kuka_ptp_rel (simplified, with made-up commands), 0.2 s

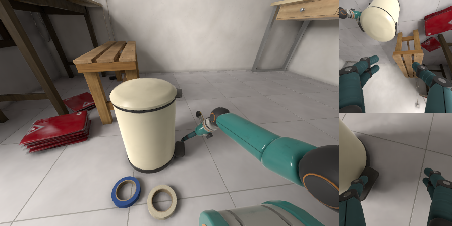R joints 55 15 8 70 16 -46 74, 636 -237 90, 51 13 -85, 26 -96 1, 122, tips 0 -70 145, 12 69 147, -12 69 147. L joints 105 80 -15 136 83 -99 -29, 551 179 677, 58 -24 -78, 28 96 -8, 72, tips 0 45 146, 12 -44 147, -12 -44 147. Torso joints 19. Camera 187 -16 560, 81 -15 -56, -19 -98 0

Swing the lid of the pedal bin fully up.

R: PTP_REL {A1 -2.69, A2 3.54, A3 0.27, A4 7.58, A5 6.79, A6 -4.83, A7 -3.91}
R: GRIP(123.0)
L: GRIP(72.5)
